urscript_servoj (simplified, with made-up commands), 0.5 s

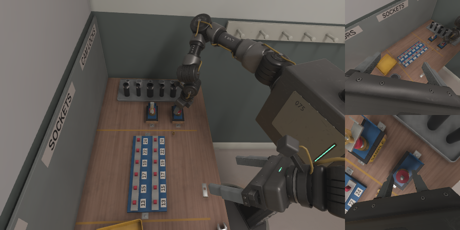R joints 92 77 -125 131 -68 -36 20, 312 -499 73, 14 -23 -96, -86 -52 0, 48. L joints 114 36 -66 128 -71 1 -59, 472 62 515, 47 -63 -62, -88 -40 -26, 110. Torso joints 916. Base. Camera 689 191 935, -29 -58 -76, -93 36 7
right: servoj([1.5972, 1.3492, -2.1889, 2.2789, -1.1919, -0.6225, 0.3432])
right: rq_move(144)
left: servoj([1.9838, 0.6293, -1.1476, 2.2423, -1.2325, 0.0247, -1.0218])
left: rq_move(0)
set_torso([0.916])
set_base([0.000, 0.000, 0.0000])

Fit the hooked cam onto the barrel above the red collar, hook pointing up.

right: servoj([1.7027, 1.3022, -2.1251, 2.3843, -1.3659, -0.4987, 0.5786])
left: servoj([1.9814, 0.6313, -1.1480, 2.2397, -1.2315, 0.0251, -1.0268])
set_base([0.000, 0.000, 0.0002])
